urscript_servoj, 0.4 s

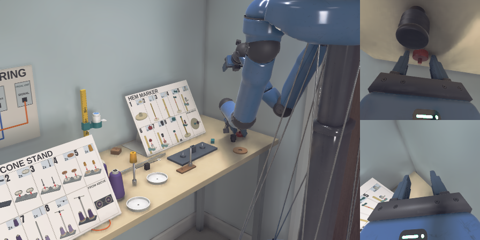R joints -10 13 131 144 97 25, 559 -264 339, 67 -47 -57, -58 -82 0, 52. L joints -41 22 65 29 -65 -56, 447 -231 19, 0 -59 -81, 100 1 0, 53. Torso joints 693. Base. Camera -643 1391 822, 64 -68 -36, -73 -69 1
servoj([-0.1712, 0.2229, 2.2858, 2.5184, 1.6847, 0.4378]) # right
rq_move(115) # right
servoj([-0.7115, 0.3819, 1.1358, 0.5116, -1.1320, -0.9816]) # left
rq_move(110) # left
set_torso([0.693])
set_base([0.000, 0.000, 0.0000])

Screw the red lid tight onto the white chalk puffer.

servoj([-0.7110, 0.3837, 1.1337, 0.5119, -1.1321, -0.9821]) # left
rq_move(182) # left
set_base([0.000, 0.000, -0.0002])
